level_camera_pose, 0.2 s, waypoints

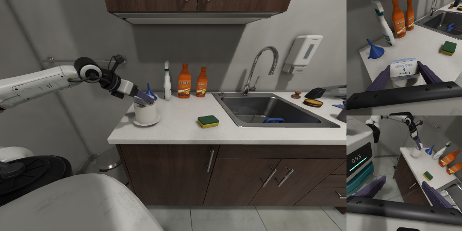R 243 91 97, -57 65 51, 51 -21 84, 128. L -145 225 542, 44 62 64, 82 0 -57, 90. Camera 359, 0 52 86, 100 0 0
R561523274443565551551479584128 L464556386544562564582500443090

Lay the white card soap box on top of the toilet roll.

L464556386544563564582500443126
